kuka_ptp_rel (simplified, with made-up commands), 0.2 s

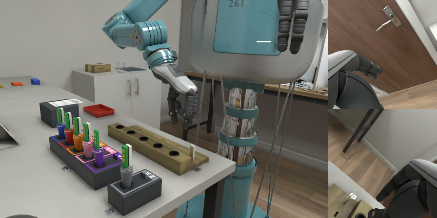R joints 35 39 -56 105 56 -55 -17, 410 -105 119, 0 -1 -100, 41 91 -1, 7, tips 15 31 125, 15 63 126, 7 43 74. L joints 72 31 -72 121 39 -98 77, 464 92 310, 0 0 -100, -100 0 0, 96, tips 15 12 123, 21 -106 124, 4 -106 125. Torso joints 361. Base. Camera 947 70 313, -89 -36 -28, -39 92 4

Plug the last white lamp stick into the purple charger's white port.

R: PTP_REL {A1 -2.14, A2 -2.67, A3 -1.74, A4 -1.40, A5 -4.31, A6 1.80, A7 1.23}
